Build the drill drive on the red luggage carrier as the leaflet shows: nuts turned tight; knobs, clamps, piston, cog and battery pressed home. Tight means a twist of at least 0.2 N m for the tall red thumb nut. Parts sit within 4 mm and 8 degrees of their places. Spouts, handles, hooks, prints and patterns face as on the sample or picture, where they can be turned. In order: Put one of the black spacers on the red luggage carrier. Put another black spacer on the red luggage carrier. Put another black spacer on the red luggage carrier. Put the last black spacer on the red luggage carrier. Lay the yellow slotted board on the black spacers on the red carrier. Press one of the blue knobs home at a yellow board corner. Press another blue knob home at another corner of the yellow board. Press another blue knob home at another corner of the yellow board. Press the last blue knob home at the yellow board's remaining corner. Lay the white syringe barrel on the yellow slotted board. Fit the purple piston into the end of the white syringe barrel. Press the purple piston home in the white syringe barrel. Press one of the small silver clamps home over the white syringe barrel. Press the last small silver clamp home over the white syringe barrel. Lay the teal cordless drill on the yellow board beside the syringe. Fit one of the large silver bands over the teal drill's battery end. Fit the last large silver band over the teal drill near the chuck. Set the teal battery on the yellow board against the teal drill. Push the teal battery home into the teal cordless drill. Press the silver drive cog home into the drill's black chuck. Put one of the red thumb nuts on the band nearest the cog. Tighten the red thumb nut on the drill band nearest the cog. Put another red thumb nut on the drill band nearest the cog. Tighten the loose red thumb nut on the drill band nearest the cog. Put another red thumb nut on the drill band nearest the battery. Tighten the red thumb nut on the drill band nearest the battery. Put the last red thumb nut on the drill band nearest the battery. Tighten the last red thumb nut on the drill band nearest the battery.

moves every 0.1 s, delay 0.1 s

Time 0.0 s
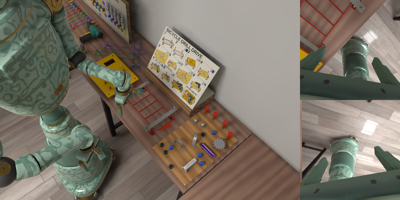C555 R439777363501600500463500407110e390692318 L471784437499600500463499407110e412739478

hold
R500494500 L500495500
R500485500 L500489500
R499484500 L500488500e503500502
Le514500518
Le523498530
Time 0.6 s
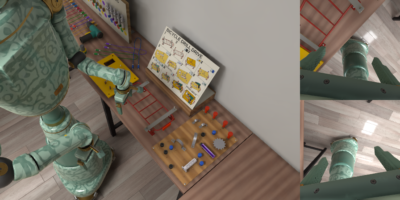C555 R439772363501600500463500407110e389690317 L471781437499600499463499407110e412738478

Le527495533
Le529492533
L499500500e531489531
Le533485529
R500499500 Le533482526
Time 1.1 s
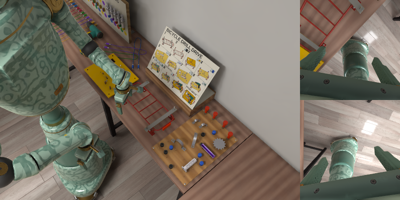C555 R439772363501600500463500407110e389690317 L471780437500600500463500407110e426735494

L499500501e532479523
Le532477519
Le531474516
Le530473512
R500493500500500500460 L500494500e527474510
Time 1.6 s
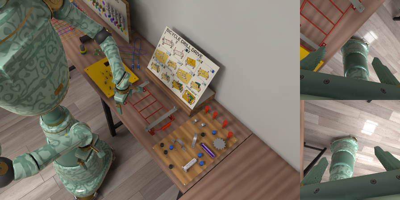C555 R439772363501600500463500407110e389689317 L471780437500600500463500407110e443724505

R500473500500500500460 L500476501e522477508
R500453500500500500460 L500458501
R499445500500500500461 L499448500
R498445501 L499445501
R499444500 L501443504
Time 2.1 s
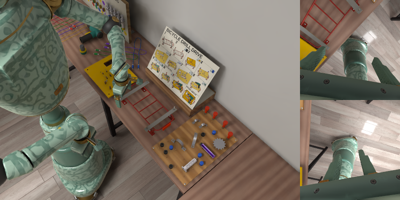C555 R439752363501600500463500407031e389680314 L470762437500600499463499407110e455711509

R500449500 L503446508500500501500
R500461501 L504450513
R499476501 L504458516
R499488501 L504470514e505481511
L503482509
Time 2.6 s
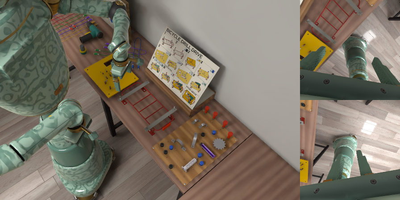C555 R439732363501600500463500407031e388668311 L472737444500600499463499407110e464694515

L501492504
hold
hold
L500500500
B500500501
B501498506
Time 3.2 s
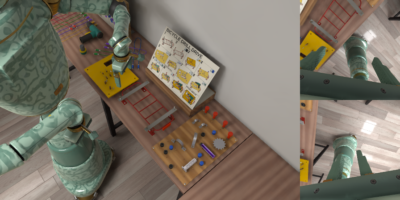C555 R439732363501600500463500407031e388667311 L473734445499600500463499407110e464692517

B503496514
B504494523
B506491531
B508489540
B509487547
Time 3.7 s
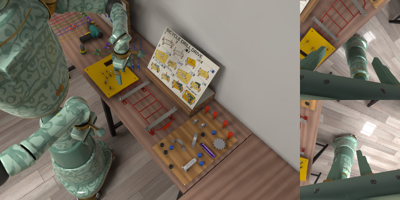C555 R445732365501600500471500404031e397667310 L473734450499600499470499405110e459692520

B511485555
B512483561
B513482567
B514481571
B515479575
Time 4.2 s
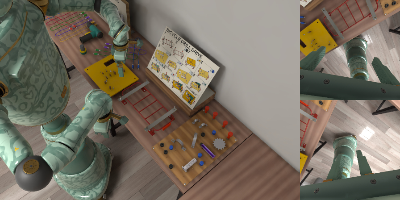C555 R463732374501600500493500400031e427667309 L471734462499600499492499400110e443692527

B516479579
B517478581
B517478582
B517478583
B516478582
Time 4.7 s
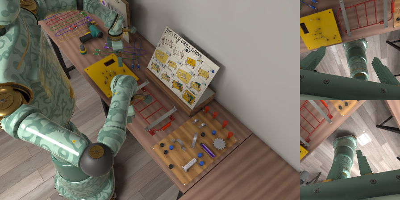C555 R483732391500600500523500403031e467667318 L464734478500600499522499403110e419692532

B516478581
B516479578
B515480574
B514481570
B513482565
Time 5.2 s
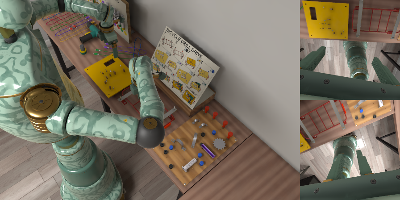C555 R496732413500600501550500414031e502667339 L453734491500600499550499413110e394692529

B512484558
B510486552
B508488544
B507490537
B506492529
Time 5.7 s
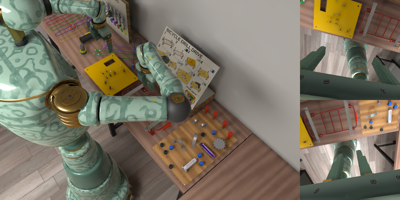C555 R501732430500600501566500425031e523667360 L444734497500600499566499425110e377692522

B504494520
B502497510
hold
hold
hold
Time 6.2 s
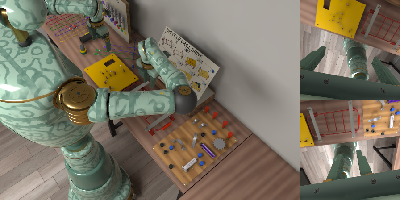C555 R502732434500600501570500429031e529667367 L441734499500600499570499428110e372692520

hold
hold
hold
R500503500e500502500 L500503500e500497502
R499507500e500504501 L499507500e499496504
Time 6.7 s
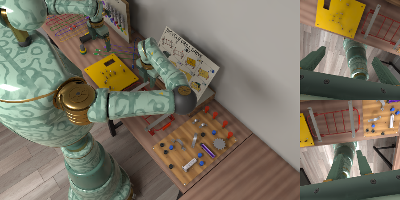C555 R502732434500600501570500429031e529667367 L441734499500600499569499428110e372692520

R499511500e500508501 L499511500e499500505
R500514499e500512500 L500514499e500505504
R500518499e500516500 L500518500e500508504
R500522500e500518501 L500521500e500511503
R499526500e500520502 L499525500e500515502
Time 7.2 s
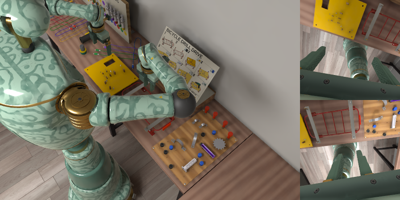C555 R502739434500600501570500429031e529673367 L441741499500600499569499428110e372693522

R499524500e500520501 L500524500e500516502
R500521500e501520500 L500522500e500516502
R500520499e501519500 L500520499e500516502
R500520499e501519500 L500520499e500516502
R500520500e501519501 L500520500e500516502
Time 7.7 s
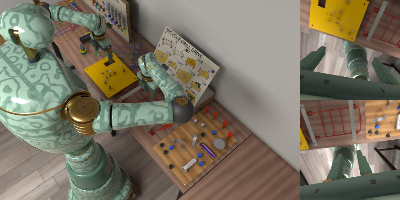C555 R502752434500600501570500429031e529684368 L441754499500600499570499428110e372702523

R500520500e501520501 L500519500e500517502
R500520500e501520500 L499520500e500517502
R500521499e501520500 L499522499e500518502
R499520499e501520501 L500520500e501518502
R499521500e501521501 L500521500e501518502
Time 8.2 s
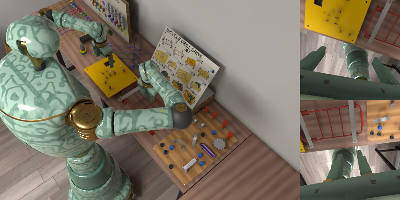C555 R502764434500600501570500429031e530694368 L441767499500600499569499428110e372711524

R500521500e501520501 L500521500e501518502
R500520500e501520501 L500520500e501517502
R500519500e502519501 L500519500e501517502
R499520500e502520501 L499520499e501518502
R499520499e502520501 L499520499e501518502
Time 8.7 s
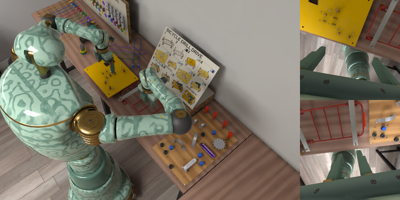C555 R502774434500600501570500429031e530705369 L441777499500600499569499428110e373720525

R500519499e502519501 L500519500e501517503
R500520500e502520501 L500520500e501518503
R500521500e502522502 L500521500e501519503
R500521500e502522501 L500521500e501519503
R500521500e502520501 L500520500e501518503
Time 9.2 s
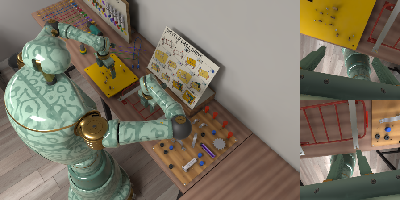C555 R502787434500600501570500429031e531716369 L441789499500600499569499428110e374730526

R499520500e502520502 L500520499e501518503
R499519499e503519501 L499519499e501517503
R500520499e503520501 L499520499e501518503
R500520500e503520502 L500520500e502517503
R500519500e503519502 L500519500e502517503
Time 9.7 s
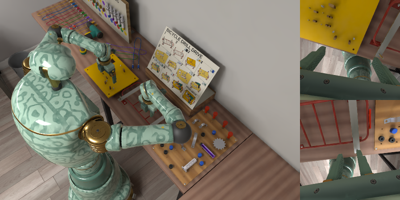C555 R502798434500600501570500429031e533727370 L441800499500600499569499428110e374740528

R500519500e503519502 L499519500e502517504
R500518500e504520502 L499519499e502517504
R500516500e504519501 L500517500e502516504
R500514499e504517501 L500513500e502513504
R499510499e503511501 L500509499e502508503
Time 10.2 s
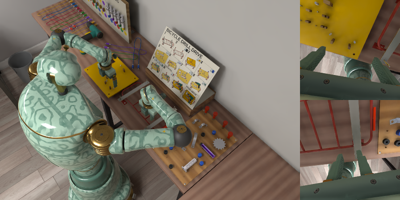C555 R502808434500600501570500429031e535738371 L441810499500600499569499428110e375749530

R499506499e501506501 L500506499e501503502
Le500499501
hold
L499500500
R500500500
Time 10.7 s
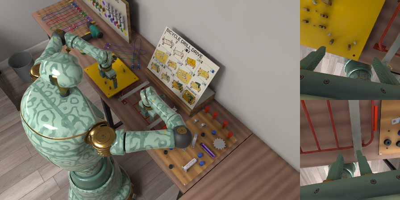C555 R502810434500600501570500429031e535741371 L441812499500600499569499428110e376751531

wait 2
R498500500500501501500
R496500500500502502500
R493500500500505504500e500500500
R489500500501507506500e500498499
R485499500501510509500e500499497
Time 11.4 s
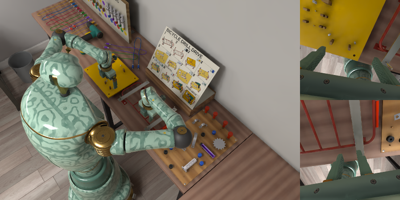C555 R500810434496600501566503425031e535741371 L441812499500600499569499428110e376751531

R482497501501513512500e500501495
R479496502500515514500e500500496
R476494503500518516500e500501494
R473491505499522518500e500500494 L500500500
R472488506497524521500e500500494
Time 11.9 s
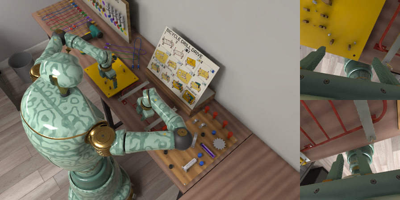C555 R489808436472596506540517410031e535741369 L441812499500600499569499428110e376751531

R471484509496527523500e500501493
R471479512495531525500e500502490
R472475515493533528500e500503489
R475470519490535531500e500502491
R481466523487537533500e500501491
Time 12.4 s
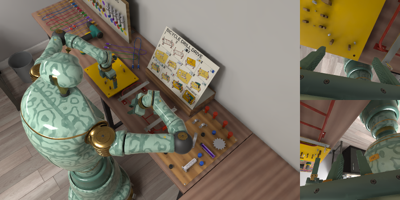C555 R474797442439576522478511403031e535741365 L441812499500600499569499428110e376751531

R488463527485539536500e500501488
R496461530483541539500e499501489
R506460532480542541500e499502488
R517462533478542544500e499503488
R528466533477543547500e499502486
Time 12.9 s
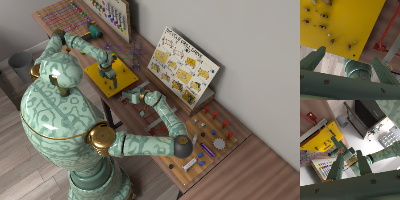C555 R471779456427544552432457440031e535741360 L441812499500600499569499428110e376751531

R538472531477543549500e498503488
R546478527477542549500
R554486522478541549500
R557493515481541546500
R560501507482541544500
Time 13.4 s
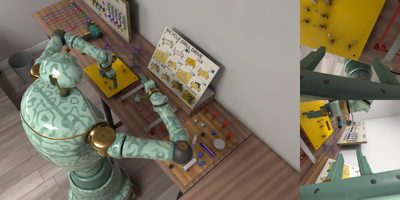C555 R492765471457519588484402513031e534741354 L441812499500600499569499428110e376751531

R558509497483540542500
R554517488483539541500
R549524479482539540500
R542530472482538537500e497501489
R533533465482536535500
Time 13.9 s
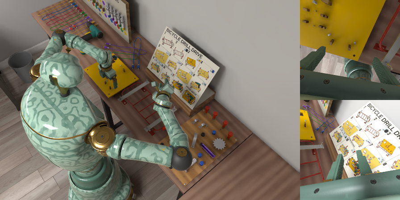C555 R524773467511539591577438518031e533739347 L441812499500600499569499428110e376751531

R523534459482535533500
R515532456482534530500
R507530455482531527500
R500528453481529525500
R494524452482526522500
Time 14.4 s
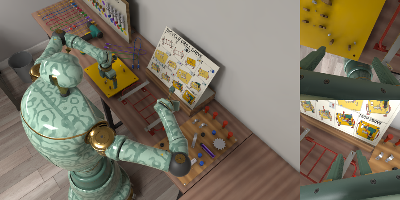C555 R533789447526573564596485477031e531739341 L441812499500600499569499428110e376751531

R490518454483523519500e497500491
R487514457483521517500e497502495
R486511460483519516500e498502496
R486507464485516513500
R486506468486513511500
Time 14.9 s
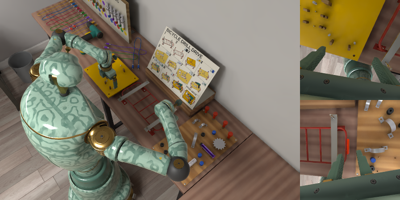C555 R527799422514596525578505437031e529738337 L441812499500600499569499428110e376750531

R487502472488511509500
R488500475489509508500
R490499479491507506500
R492499485493506504500
R494499489494504503500
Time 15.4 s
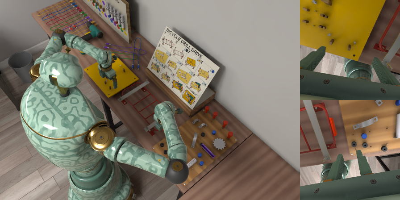C555 R521800408503600505565502424031e528738334 L441812499500600499569499428110e376751531

R496499493496502502500
R498500496
hold
R499500499500500501500
hold
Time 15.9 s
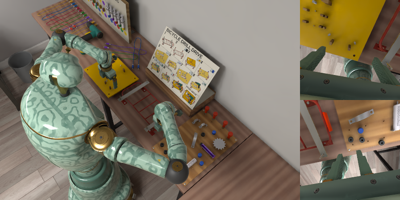C555 R520799406500600500562500422031e528737334 L441812499500600499569499428110e376751531

R500499500500500500500
R500504501
R500513501
R500526501
R501540501
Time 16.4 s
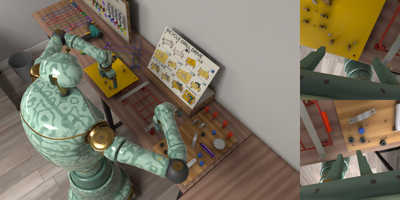C555 R520803406500600500562500422031e528738334 L441812499500600499569499428110e376751531

R500544500500500499500
R500535500
R499521500
R499509500
hold
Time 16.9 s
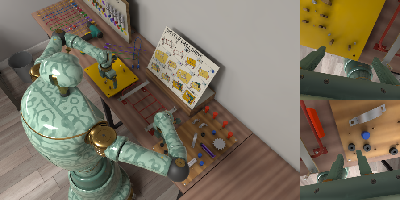C555 R520821406500600499562499422031e530745338 L441812499500600499569499428110e376751531

hold
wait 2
R500505498
R501512497
R501521497
R501527497
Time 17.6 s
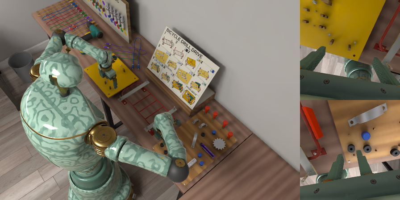C555 R520824406501600500562499422031e530746338 L441812499500600499569499428110e376751531

R500524498
R499516499
R499508499
hold
hold
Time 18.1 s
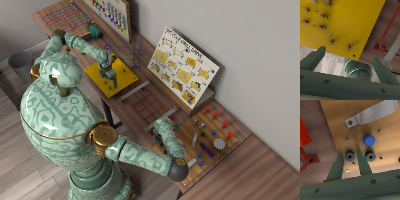C555 R520834405500600500562499422031e530750339 L441812499500600499569499428110e376751531

R500499500500500500480
hold
hold
hold
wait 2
R500491500 L500499501500502500500
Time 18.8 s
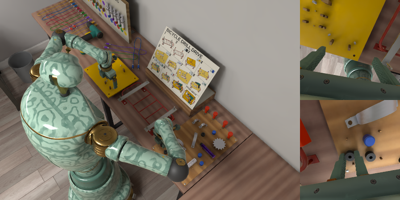C555 R520834405500600500562499422021e530750339 L441812499500600499569499428110e376751531

R499481501 L500499503500506500500
R494468505 L500499507500511500500
R487459510 L500500510500515500500
R477460519 L501500511500518499500
R468468527 L501499511500519499500
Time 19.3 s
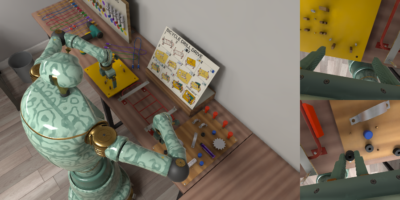C555 R518821407501600500562500422021e530746339 L441812502500600499558500418110e375751531

R463476531 L501499512500519500500
R464483530 L501499513500519500460
R473493523 L501499512500519500460
R483500514 L501499511501519500460
R492502506 L501499511501519500460
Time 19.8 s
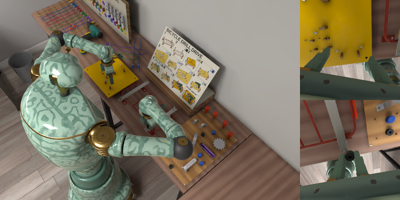C555 R501810422501600499562499422021e535740360 L442812508500600499525499403074e373753531

L501500511500519500460
L501500512500519500483
L501499512500519499500
L501499512500520499500
L501499512501520500500
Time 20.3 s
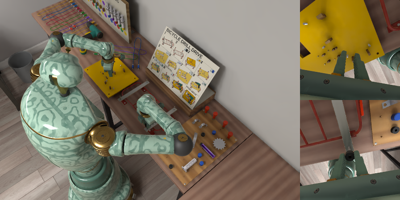C555 R499811423500600500562500422021e535741362 L443812515500600499489499401018e372754531

L501499512501519500500
L501499512500519500500
L501499512500519500500
L501499512501519500500
L501499512501519500500
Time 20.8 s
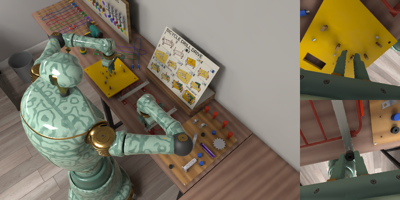C555 R499811423500600500562500422021e535741362 L444812521500600499454499411018e371755530

L501499511500519500500
L501500511500519500500
L501500510500517499500
L500499507500513499500
L500499505501508500500
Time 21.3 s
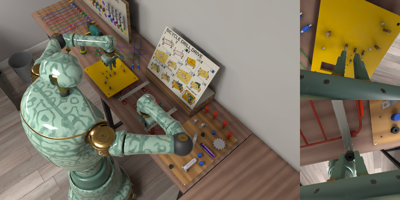C555 R499811423500600500562500422021e535741362 L444812527500600499427500432018e371757530

hold
L500500500500501500500
L500499500
hold
hold
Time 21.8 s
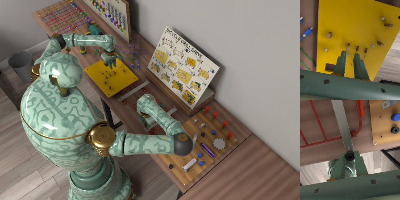C555 R499811423500600500562500422021e535741362 L444811529500600499422500438018e371757530

hold
R499501500
R500502501
R501504502500500501500
R501505502
R500504501
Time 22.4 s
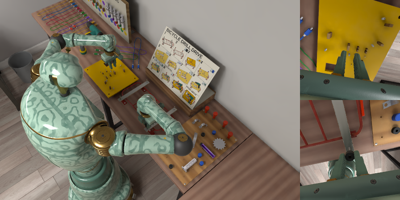C555 R499812424500600500562500422021e535741363 L444811529500600500422500438018e371757530

R499504500
R500505500
R500505499
R500505499
R500506500
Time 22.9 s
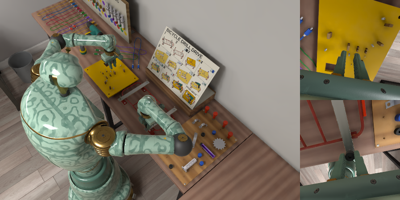C555 R499814424500600500562500422021e535743363 L444811529500600500422500438018e371757530

R499506500
R500505500
R500505500
R500505499
R500506499
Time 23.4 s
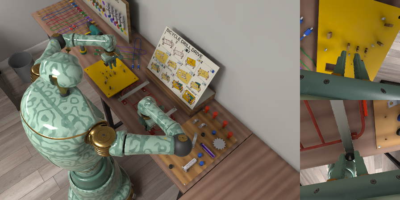C555 R499818424500600500562500422021e535745364 L444811529500600500422500438018e371757530

R500505500
R500505500
R500505500
R500506500
R500505500
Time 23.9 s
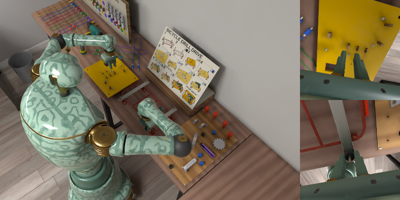C555 R499821424500600500562500422021e535747364 L444811529500600500422500438018e371757530

hold
R500500500
hold
hold
hold
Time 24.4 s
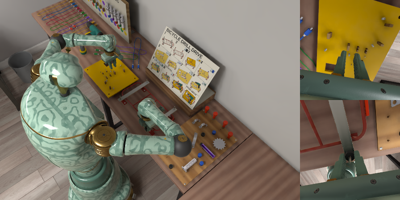C555 R499821424499600500562500422021e535747364 L444811529500600499422500438018e371757530

hold
hold
R500500500500500500510
hold
R499500499
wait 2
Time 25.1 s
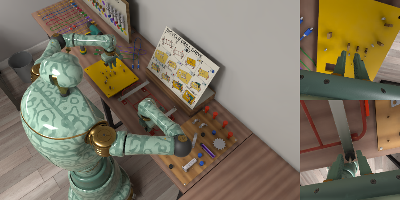C555 R499821424500600500562500422031e535747364 L444811529500600500422500438018e371757530

hold
hold
R500493500
R502485498
R509477489500498500500
R517474479500495500500
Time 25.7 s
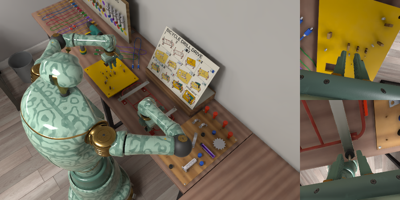C555 R500818424500600500562500422031e535745363 L444811529500600499422500438018e371757530

R526481468500492500500
R533492460500490500500
R536499457500489500500
R535505459500489500500
R531514464500490499500
